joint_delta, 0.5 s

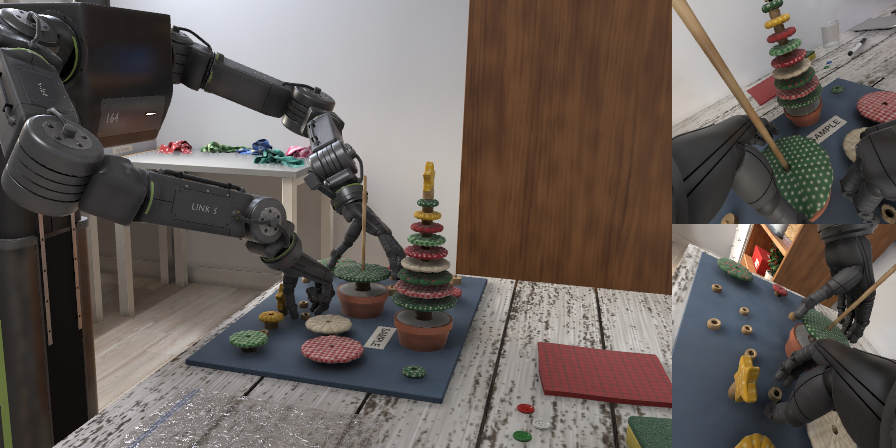R joints 56 43 -88 99 59 -33 14, 475 -70 26, -7 11 -99, 64 76 4, 25, tips 13 20 105, 20 58 106, 6 58 106, -9 34 55, -18 33 50. L joints 67 29 -93 93 39 -45 79, 552 -5 81, -6 -34 -94, -98 18 0, 81, tips 13 19 98, 17 -98 99, 3 -99 100, -10 -99 97, -24 -95 81. Torso joints 749. Base. Camera 843 -1085 409, -29 93 -22, 95 30 1

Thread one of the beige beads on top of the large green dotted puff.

R496497500495499502498499t500500500i500500500m500500500r500500500l500500499 L500499500498501501499500t500501500i500500500m500500500r500500500l500499499 B500500500
